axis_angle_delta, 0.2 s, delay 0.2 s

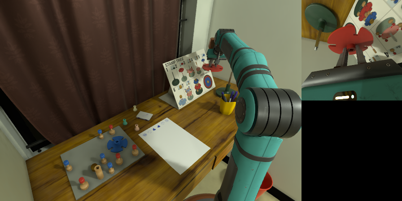R 410 -641 225, 27 -45 -85, 86 52 0, 25. Camera 119 359 617, 52 -64 -56, -79 -61 -4

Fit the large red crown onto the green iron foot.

position: -3.0 -6.0 0.2; rotation: -0.13 0.05 -0.99 3.8; gripper: 0.0
